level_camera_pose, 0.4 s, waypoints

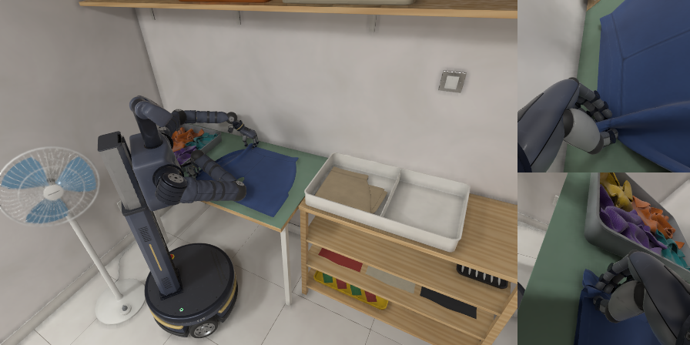R -476 1104 1463, -2 100 3, -62 -3 78, 9, tips 15 34 123, 21 56 124, 4 59 125, -12 54 122, -28 55 109. L -148 1104 1740, 1 100 -1, -98 2 21, 18, tips 17 -23 124, 21 -56 124, 4 -57 124, -12 -55 122, -28 -57 109. Base. Camera 1880, -6 60 80, 100 9 0
R381776616498600503438497578009t500500500i500500500m500500500r500500500l500500500 L463776685501600499402502521018t500500500i500500500m500500500r500500500l500500500 B500500500

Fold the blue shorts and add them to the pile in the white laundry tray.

R381777616498600502438497579006t500499501i500498501m500496499r500496500l501498500 L464777685502600499402502521000t499488498i500503500m500504500r500505500l500505500
